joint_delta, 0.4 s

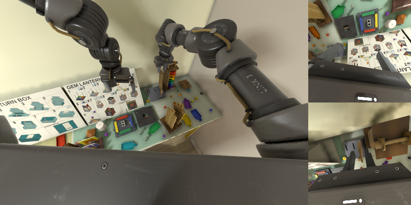R joints 97 -11 -124 40 -59 24 125, 700 -19 220, 20 8 -98, 41 -91 1, 28. L joints 133 17 -138 124 -42 18 -172, 440 182 310, 0 0 -100, 0 100 0, 110. Torso joints 829. Base. Camera 119 5 710, 53 3 -85, 5 -100 0

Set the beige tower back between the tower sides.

R473495494483514489495500 B500500500
